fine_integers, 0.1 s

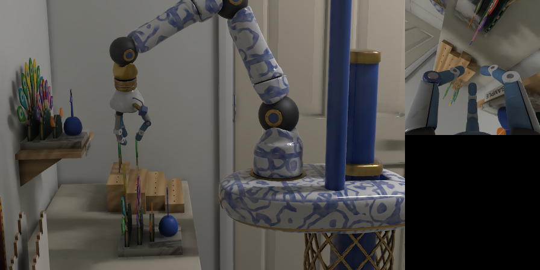R 477 -26 1056, 0 -29 -96, 100 2 -1, 35, tips 0 -26 147, 22 13 146, -22 13 146. Base. Camera 385 1615 1394, -7 -98 -20, -100 7 -1
47660,-2560,105649,20479,20809,-3117,3474,0,-2557,14678,2176,1253,14643,-2207,1262,14619,0,0,0

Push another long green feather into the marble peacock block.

47564,-7774,105231,21000,21235,-2365,3440,0,-2571,14667,2186,1291,14633,-2141,1260,14610,4,-8,-1
